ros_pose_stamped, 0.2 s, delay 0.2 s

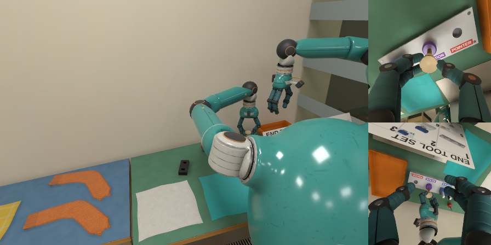R 374 -57 1134, 1 1 -100, -51 86 1, 52, tips 0 -35 145, 12 35 147, -12 34 146. L 524 20 940, -2 0 -100, -35 -94 1, 21, tips 0 20 145, 12 -18 147, -12 -19 146. Base. Camera -438 358 1535, 89 -1 -46, -7 -99 -10
right_pose: {position: {x: 0.3736, y: -0.0568, z: 1.1344}, orientation: {x: -0.267, y: 0.964, z: 0.005, w: 0.004}}
right_gripper: {position: 0.0525}
right_thumb: {thumb_x: 0.0000, thumb_y: -0.0351, thumb_z: 0.1451}
right_index: {index_x: 0.0115, index_y: 0.0345, index_z: 0.1465}
right_middle: {middle_x: -0.0115, middle_y: 0.0345, middle_z: 0.1465}
left_pose: {position: {x: 0.5237, y: 0.0200, z: 0.9404}, orientation: {x: 0.984, y: -0.180, z: -0.007, w: 0.003}}
left_gripper: {position: 0.0214}
left_thumb: {thumb_x: 0.0000, thumb_y: 0.0199, thumb_z: 0.1449}
left_index: {index_x: 0.0115, index_y: -0.0182, index_z: 0.1467}
left_middle: {middle_x: -0.0115, middle_y: -0.0190, middle_z: 0.1461}
base: {forward: 0.0000, left: 0.0000, turn_left: 0.000}

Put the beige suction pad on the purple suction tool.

right_pose: {position: {x: 0.3737, y: -0.0570, z: 1.1342}, orientation: {x: -0.267, y: 0.964, z: 0.005, w: 0.004}}
right_gripper: {position: 0.0530}
right_thumb: {thumb_x: 0.0000, thumb_y: -0.0354, thumb_z: 0.1451}
right_index: {index_x: 0.0115, index_y: 0.0350, index_z: 0.1466}
right_middle: {middle_x: -0.0115, middle_y: 0.0340, middle_z: 0.1468}
left_pose: {position: {x: 0.5237, y: 0.0184, z: 0.9196}, orientation: {x: 0.984, y: -0.180, z: -0.005, w: -0.002}}
left_gripper: {position: 0.0066}
left_thumb: {thumb_x: 0.0000, thumb_y: 0.0105, thumb_z: 0.1419}
left_index: {index_x: 0.0115, index_y: -0.0097, index_z: 0.1444}
left_middle: {middle_x: -0.0115, middle_y: -0.0123, middle_z: 0.1443}
base: {forward: 0.0000, left: -0.0002, turn_left: 0.000}
